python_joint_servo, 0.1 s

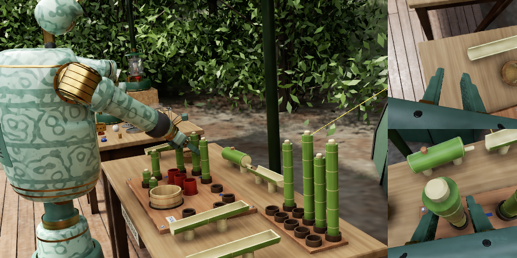R joints 60 -4 -82 63 35 -93 -62, 588 27 122, 71 -17 -69, -24 -97 -1, 45. L joints 116 70 -119 128 97 -107 -36, 426 389 288, 30 37 -88, 79 -62 1, 28. Torso joints 374. Base. Camera -402 -1567 660, 51 83 -23, 84 -54 -8
right.servo_j([1.050, -0.070, -1.439, 1.102, 0.610, -1.625, -1.090])
right.gripper.move(0.045)
left.servo_j([2.028, 1.230, -2.069, 2.228, 1.686, -1.863, -0.621])
left.gripper.move(0.028)
torso.move(0.374)
base.move(0.000, 0.000, 0.000)

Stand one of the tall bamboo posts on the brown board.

right.servo_j([1.022, -0.020, -1.423, 1.286, 0.660, -1.798, -1.009])
left.servo_j([2.025, 1.228, -2.070, 2.227, 1.682, -1.860, -0.620])
torso.move(0.375)
